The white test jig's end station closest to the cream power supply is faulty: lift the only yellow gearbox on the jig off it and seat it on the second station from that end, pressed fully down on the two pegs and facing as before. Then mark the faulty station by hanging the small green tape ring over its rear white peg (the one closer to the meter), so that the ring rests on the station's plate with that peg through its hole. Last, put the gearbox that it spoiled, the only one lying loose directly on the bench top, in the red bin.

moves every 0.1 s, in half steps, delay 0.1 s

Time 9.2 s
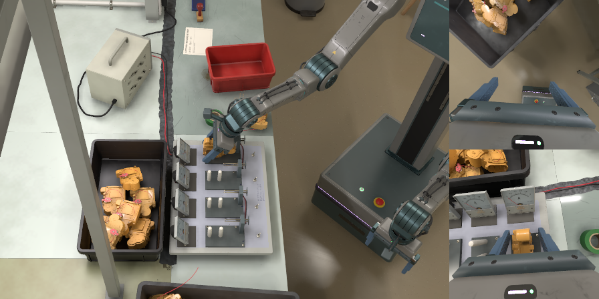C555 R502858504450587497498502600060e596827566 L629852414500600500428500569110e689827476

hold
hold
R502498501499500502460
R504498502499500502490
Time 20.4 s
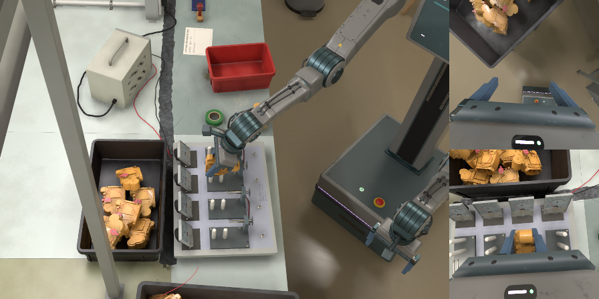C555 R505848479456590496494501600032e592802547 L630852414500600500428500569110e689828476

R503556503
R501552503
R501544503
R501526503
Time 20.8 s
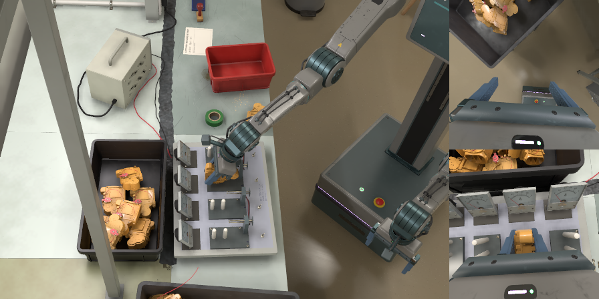C555 R505857478456590496493501600032e591800547 L630852414500600500428500569110e689827476

R502518505
hold
hold
R502520505
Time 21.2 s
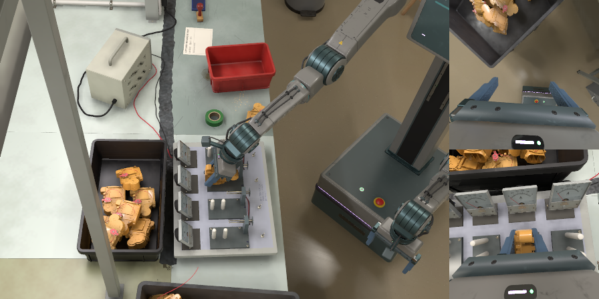C555 R505858478456589495493502600032e591799546 L630851414500600500428500569110e689827476

R502524505
hold
R501526507
hold
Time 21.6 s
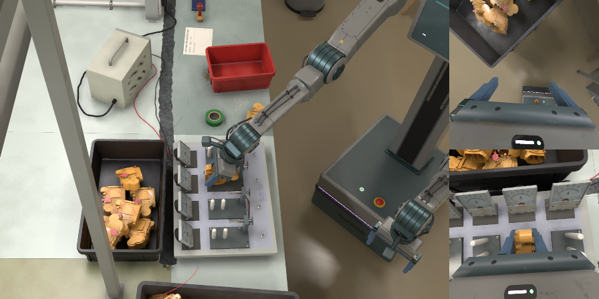C555 R504858478455589495493502600032e591798546 L630851414500600500428500569110e689827476

hold
R499512506503500499526
R500500504
R500498504
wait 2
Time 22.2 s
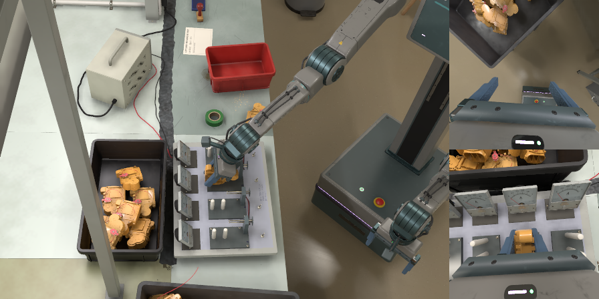C555 R504858478456589496493501600039e591800546 L630852414500600500428500569110e689827476

R504494506
hold
hold
hold
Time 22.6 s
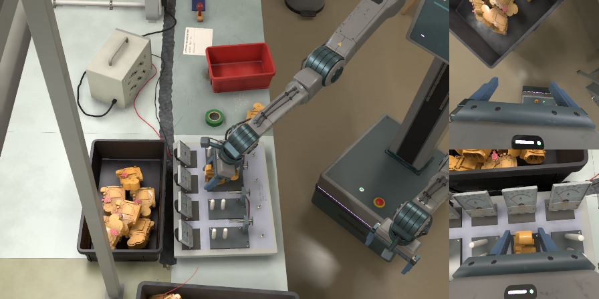C555 R504858478456590496494501600058e591800546 L630852414500600500428500569110e689828476

hold
hold
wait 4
R504496506
hold
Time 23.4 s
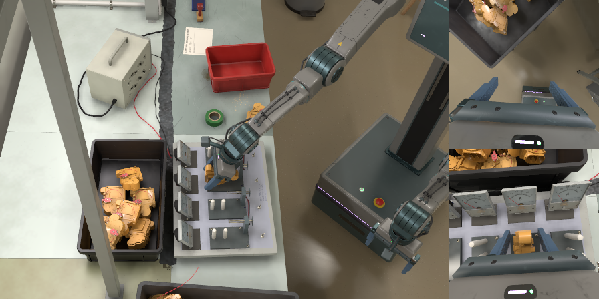C555 R504858479456590496494501600058e591800546 L630852414500600500428500569110e689828476

hold
hold
R505470504
R505442504
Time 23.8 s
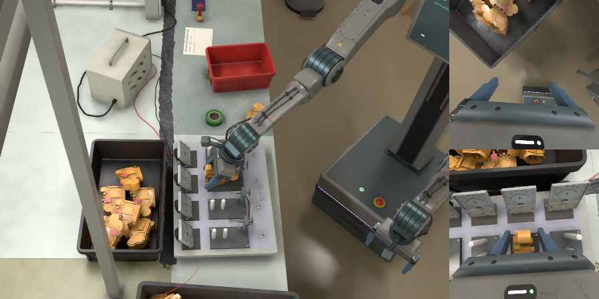C555 R504858479456590496494501600058e591801547 L630852414500600500428500569110e689828476

R503404503
R505386509
R510394537499500497500
R516422573501500494500
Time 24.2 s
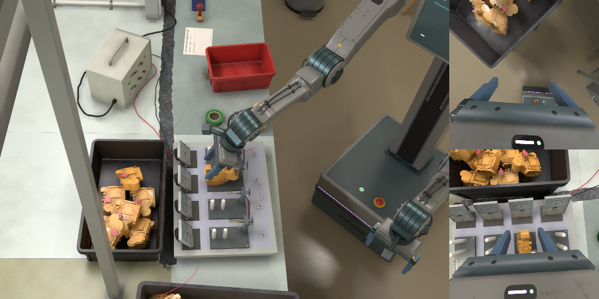C555 R505842479456590496493501600058e592802547 L630852414500600500428500569110e689828476

R521466607501500492500
R522496625501500492500
R523518634504502491500
R524524637504502491500
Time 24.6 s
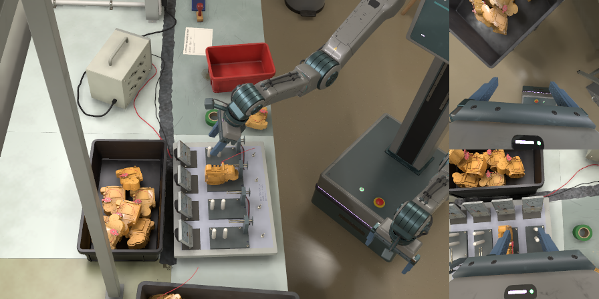C555 R508836500460592496493501600058e592819560 L630852414500600500428500569110e689828476

R524528637504502491500
R524532635501500492510
R523536632501500494500
R523542632502500494522
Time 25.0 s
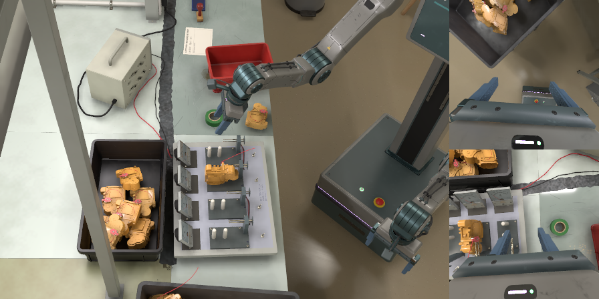C555 R512841520464593497494501600058e592829574 L630852414500600500428500569110e689827476

R523548628
R522552621501502498516
R518546599
R513534575500500500500
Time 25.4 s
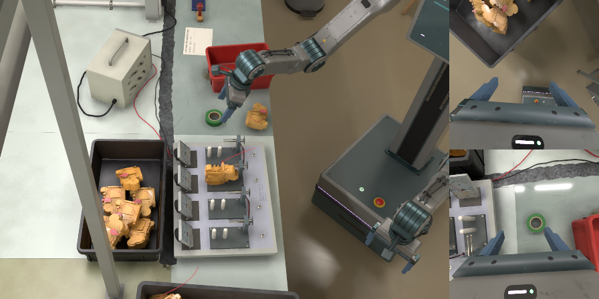C555 R516851544466594498494500600086e593840602 L630852414500600500428500569110e689827476

R508518543
hold
hold
hold
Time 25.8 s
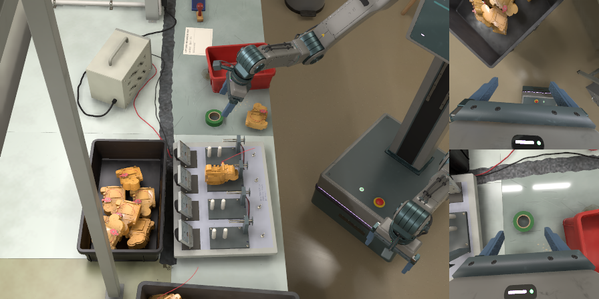C555 R517853550466594498494500600086e593841609 L630852414500600500428500569110e689827476

hold
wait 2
R501496498
hold
R501498498
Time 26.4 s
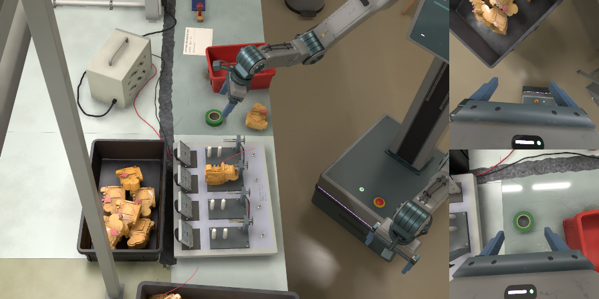C555 R517853549466594498494500600086e593841608 L629852414500600500428500569110e689827476

hold
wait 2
R496514500
R489532500500500500496
R481552498
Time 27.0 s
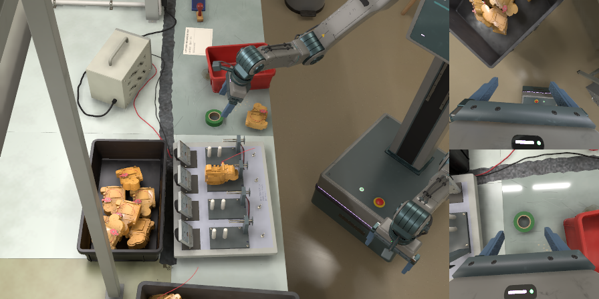C555 R516855549466594498494500600086e593842608 L630852414500600500428500569110e689827476

R478558499
R478556499
R483548499
R487540501
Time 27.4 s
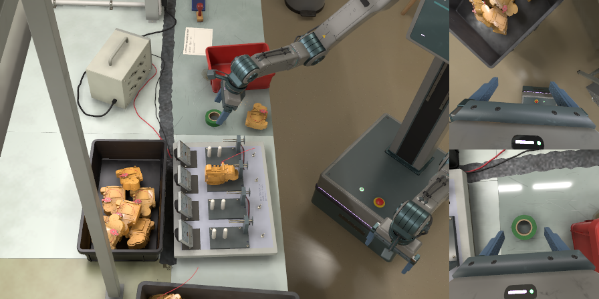C555 R512865549466594498494500600082e595842608 L629852414500600500428500569110e689827476

R489532500
R493520501
hold
hold
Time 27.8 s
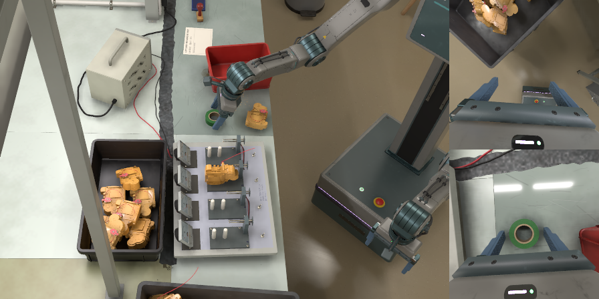C555 R510871549466594498494500600082e595843607 L629852414500600500428500569110e689827476

hold
R502496501500500500492
hold
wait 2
R502496501500500500492
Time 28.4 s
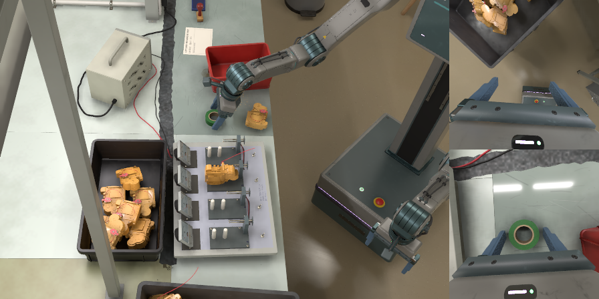C555 R510871549466594498494500600074e595843607 L629852414500600500428500569110e689827476

hold
R503496499500500500492
hold
R503496499500500500492
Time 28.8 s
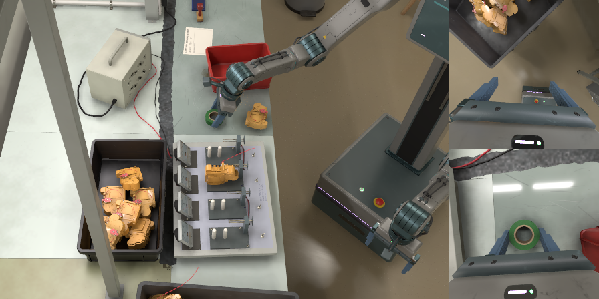C555 R510871549466594498494500600061e595843607 L629852414500600500428500569110e689827476

hold
R502496501499500502492
hold
hold
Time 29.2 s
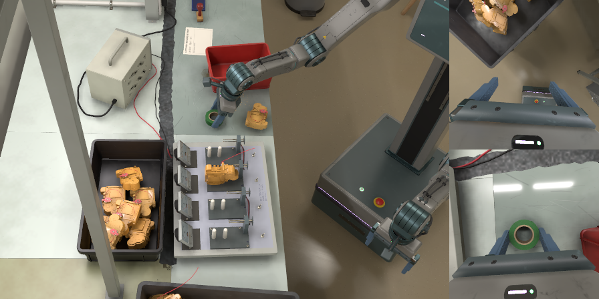C555 R510871549466594498494500600061e595843607 L629852414500600500428500569110e689827476

hold
R504474502
R502448501
R502414496
R499394487
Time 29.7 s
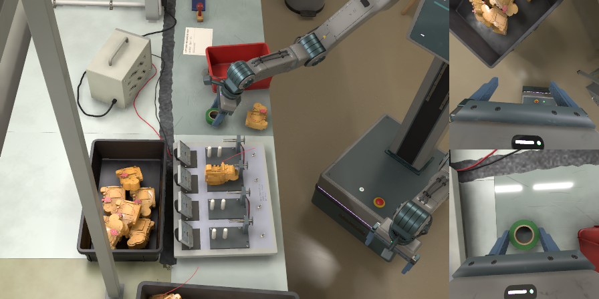C555 R510868549465594498494500600061e594842608 L629852414500600500428500569110e689827476

R499390462
R495400437
R492430407
R487456390
